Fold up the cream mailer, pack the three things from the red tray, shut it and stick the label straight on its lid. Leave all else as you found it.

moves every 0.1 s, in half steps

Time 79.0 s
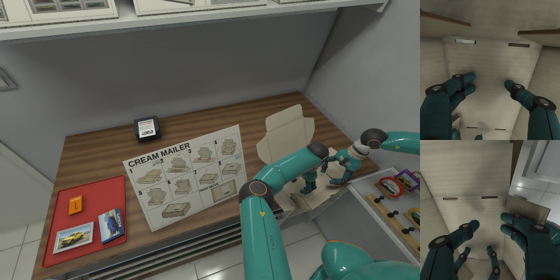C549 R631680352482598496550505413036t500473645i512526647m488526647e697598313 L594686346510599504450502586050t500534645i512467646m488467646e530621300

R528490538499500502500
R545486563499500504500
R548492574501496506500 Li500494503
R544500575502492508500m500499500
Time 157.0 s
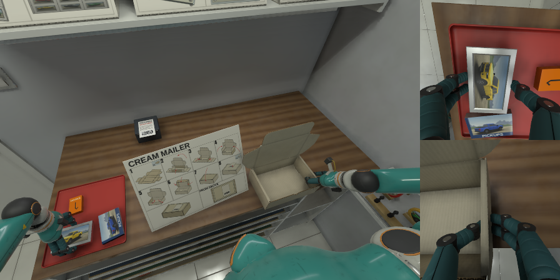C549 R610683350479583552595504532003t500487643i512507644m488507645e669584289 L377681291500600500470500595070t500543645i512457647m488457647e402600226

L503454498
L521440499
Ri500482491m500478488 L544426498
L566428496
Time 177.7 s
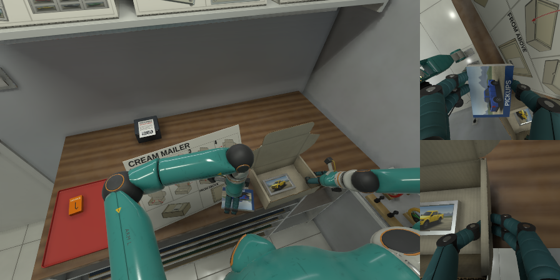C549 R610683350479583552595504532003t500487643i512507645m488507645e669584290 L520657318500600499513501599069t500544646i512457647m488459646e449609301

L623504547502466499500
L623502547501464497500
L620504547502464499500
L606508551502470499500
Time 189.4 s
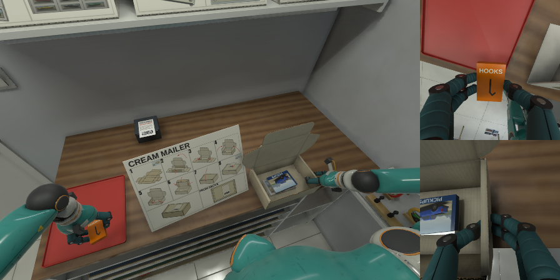C549 R610683350479583552595504532003t500487643i512507645m488507645e669584289 L413659289499600501583501555039t500529645i512472646m488472646e405588216

L627494490498482497500
L630496507499480498500
L630496514501476497500e489538564
L629496527501474497500e489546590
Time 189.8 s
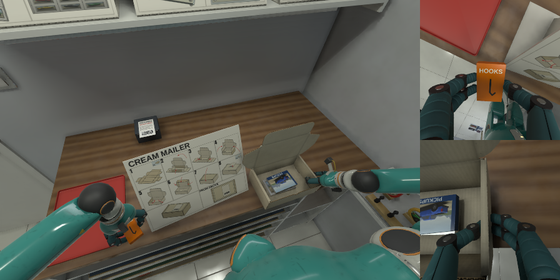C549 R610683350479583552595504532003t500487643i512507645m488507645e669584289 L441658290499600500573500568039t500529645i512472646m488472646e403592224

L626496538499472498500
L624498542499472498500
L626500541498472497500
L626498541499470498500
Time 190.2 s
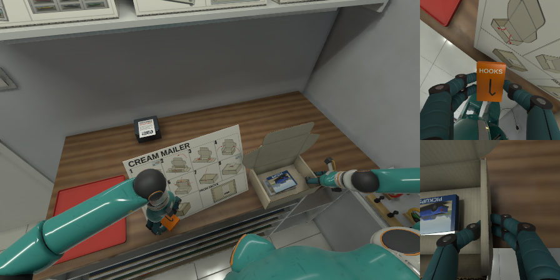C549 R610683350479583552595504532003t500487643i512507645m488507645e669584289 L468658299500600500558500582039t500529645i512472646m488472646e406605253

L626498541499470498500
L626498541499470498500
L625498539499470498500e590508618
L625498539502472499500
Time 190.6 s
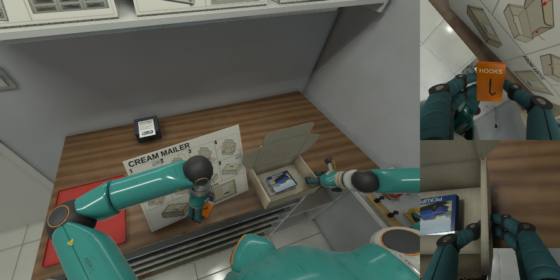C549 R610683350479583552595504532003t500487643i512507645m488507645e669584289 L495657308500600499538501592039t500529645i512472646m488472646e423610282

L626498541502472499500
L624500542499468498500
L621502544499464498500
L622504546502464499500
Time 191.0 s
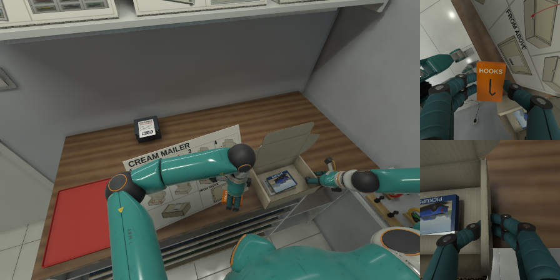C549 R610683350479583552595504532003t500487643i512507645m488507645e669584290 L521657318500600499514501599039t500529645i512472646m488472646e447610300

L622504546502464499500
L622504546502464499500
L617504546502464499500
L608506550501468497500
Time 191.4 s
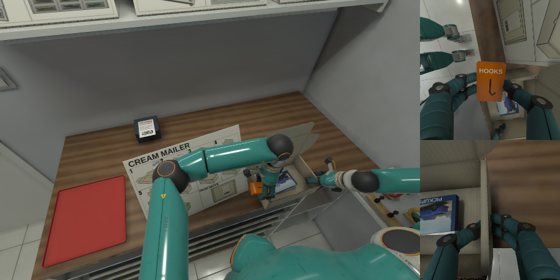C549 R610683350479583552595504532003t500487643i512507645m488507645e669584290 L548658328500600500488500599039t500529645i512472646m488472646e474608308

L594510554501472497500
L583512556502476499500
L577514558502480499500
L569522553502488499500
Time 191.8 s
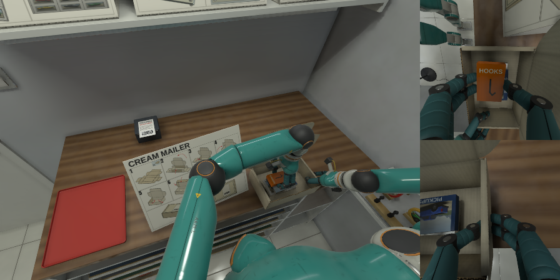C549 R610683350479583552595504532003t500487643i512507645m488507645e669584289 L566661340500600499471501596039t500529645i512472646m488472646e497607307

L560534545502494499500
L539546532
L523554521
L508552512
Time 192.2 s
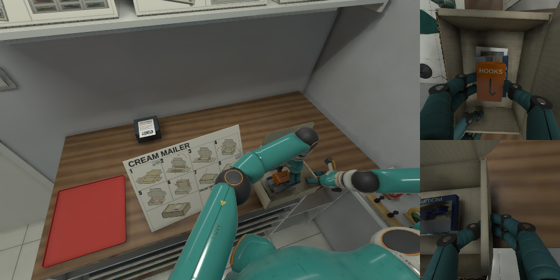C549 R610683350479583552595504532003t500487643i512507645m488507645e669584290 L574671346500600500469500595039t500529645i512472646m488472646e513610303

L502544503
L499536503
Ri500482491m500477487 L501526502t500485496i500511497m500511497
L500512500t500495499i500504499m500504499
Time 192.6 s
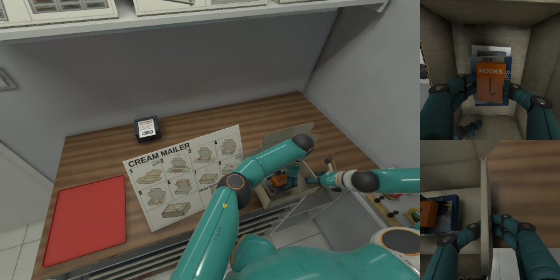C549 R610683350479583552595504532003t500487643i512507645m488507645e669584289 L574678346500600500470500595040t500529645i512472646m488472646e514615302

Lt500501500i500499500m500499500
L498500501t500502500i500498500m500498500
Lt500503500i500497500m500497500
Lt500504500i500496500m500496500
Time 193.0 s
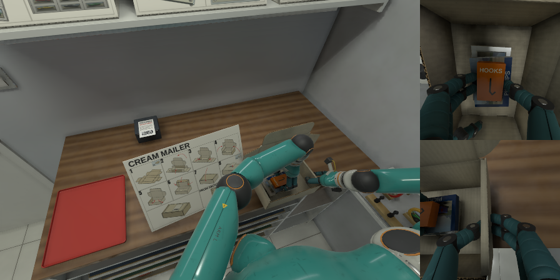C549 R610683350479583552595504532003t500487643i512507645m488507645e669584289 L574679346500600500470500595045t500532645i512469646m488469646e514615302

Lt500506500i500495500m500495500
Lt500504500i500495500m500495500
hold
Lt500501500
hold
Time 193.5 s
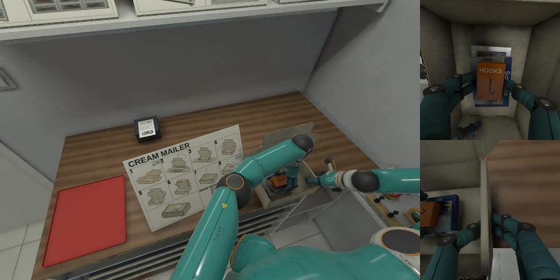C549 R610683350479583552595504532003t500487643i512507645m488507645e669584289 L574678346500600500470500595055t500537645i512464646m488464646e514615302

hold
hold
hold
L499500498
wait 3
L501462497
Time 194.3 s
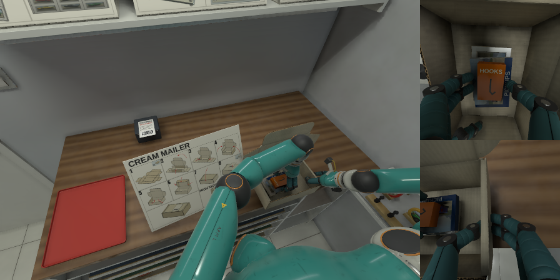C549 R610683350479583552595504532003t500487643i512507645m488507645e669584289 L574678346500600500470500595055t500537645i512464646m488464646e514615302

L501424494
L496410483
R503500501 L490422473498502501500
R513500509 L482446483500514504500
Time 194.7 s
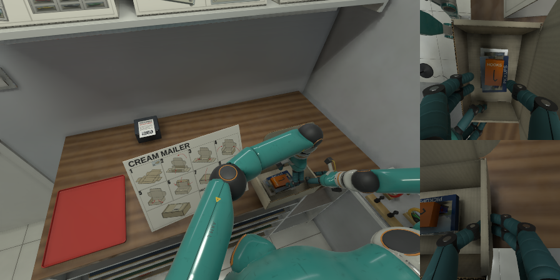C549 R610683350478583552595504532003t500487643i512507645m488507645e669584289 L573661343500600500470500595055t500537645i512464646m488464646e509606304

R525500517500502500500 L479468497502528506500
R530500521500504500500 L481480503503534505500
R530500521 L481482503503534505500
R528498522499504503500 L479480504504534507500
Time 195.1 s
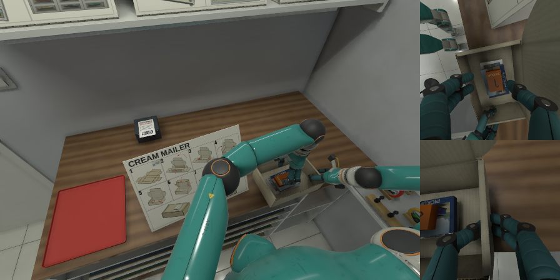C549 R615683354479583552595504531003t500486643i512506645m488507645e669583288 L568656342496600503493497600055t500537645i512464646m488464646e505602306

R528498525 L477480505504534507500t500499500i500501500m500501500
R524498527500504500500 L479482504506534506500
R522500526500504500500 L479482504505534504500e477494505
R520498528 L479480504505534504500e477494505
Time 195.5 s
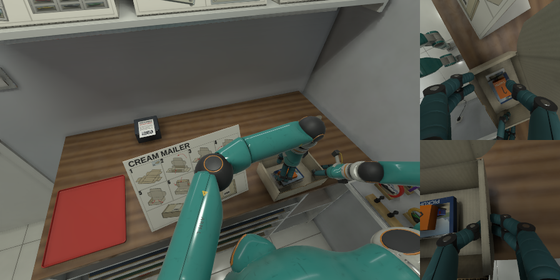C549 R621683359481583553596505528003t500486643i512506645m488507645e669583288 L563651343494599508519493598054t500536645i512465646m488465646e500599307

R520498528501504502500 L479480504505534504500
R520498528 L479480504507534503500
R521498529500504500500 L478480502507534503500
R521498529500504500500 L476480503507534503500
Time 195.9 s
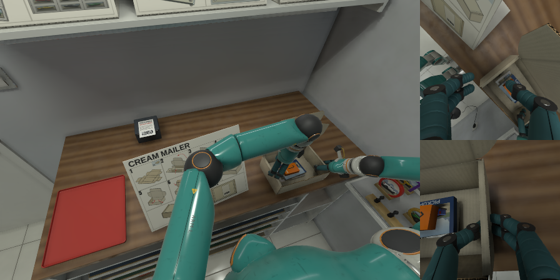C549 R626683366482583553596505526003t500486643i512506645m488507645e669584290 L559647344494599515544489589054t500536645i512465646m488465646e494597308

R519500526500504500500 L477482505507534503500t500499500
R512500516 L479482504507534503500t500500501
Rt500524486i500484492m500478488 L478480502506534501500t500500501
Rt500521489i500486494m500480490 L476480503507532500500t500501500
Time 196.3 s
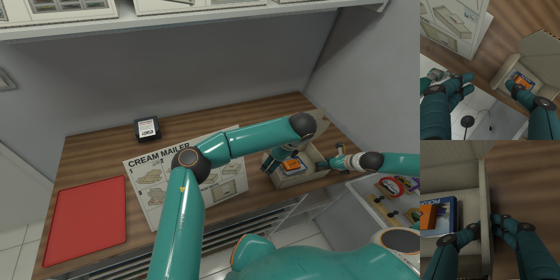C549 R629683369483583553597504525003t500486643i512506645m488507645e669585291 L554643345497598521566486574054t500536646i512465646m488465646e486595308

Rt500516492i500490495m500485493 L477482505507532500500t500500499
Rt500506498i500496499m500495498 L479480504507534500500
R500498500t500499500i500501500m500501500 L478480502507534500500
Rt500498500i500502500m500502500 L476480503506534498500
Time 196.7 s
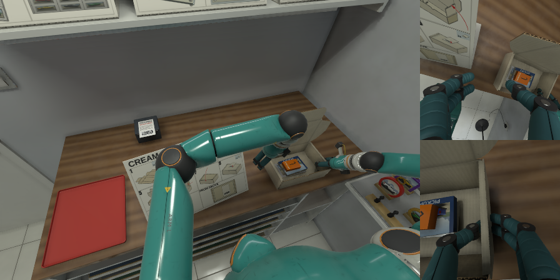C549 R629683369483583553597504525006t500485644i512507645m488509645e669585291 L549639346503596526582483554054t500536645i512465646m488465646e478593308

Rt500501499i500500499m500499499 L477480505506534498500
Rt500500499i500500499m500500499 L477480505506534498500t500496500i500503500m500503500
R502494499t500494500i500507500m500507500 L477482505508534497500t500500501i500500501m500500501
R502460496498498501500t500488502i500516501m500515501 L476480503508534497500t500496500i500503500m500503500
